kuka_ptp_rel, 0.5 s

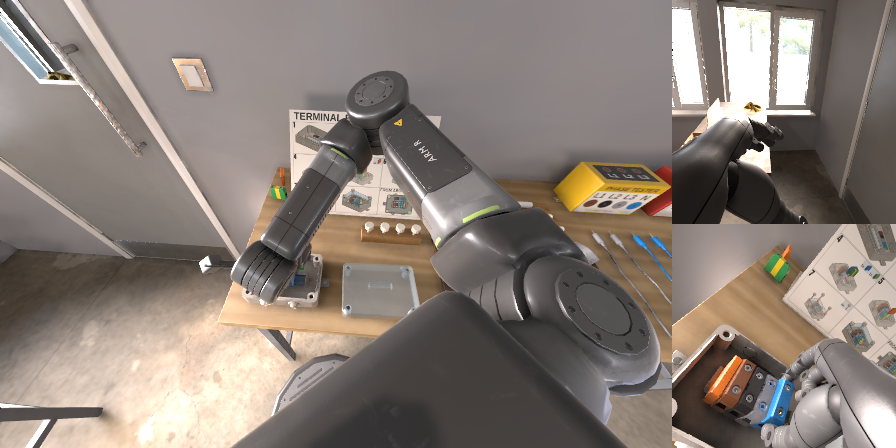R joints 98 16 -117 129 62 -99 152, 334 -85 61, 0 0 -100, 80 -59 0, 30, tips 15 15 124, 15 75 125, 6 45 63, -10 43 56, -22 42 51. L joints 77 122 -30 139 76 -72 102, 294 446 448, 74 -9 -66, -40 -86 -33, 96, tips 15 12 123, 21 -106 124, 4 -106 125, -13 -107 122, -28 -104 102. Torso joints 346. Base. Head -32 50. Camera 59 -39 552, 53 -34 -78, -54 -84 1

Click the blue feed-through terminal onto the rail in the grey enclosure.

R: PTP_REL {A1 -1.04, A2 -1.17, A3 -1.50, A4 -0.82, A5 -1.16, A6 0.71, A7 1.16}
R: GRIP(15.4)
L: PTP_REL {A1 0.29, A2 0.20, A3 -0.84, A4 0.33, A5 -0.41, A6 0.39, A7 0.20}
SET_torso({t1 2.6})
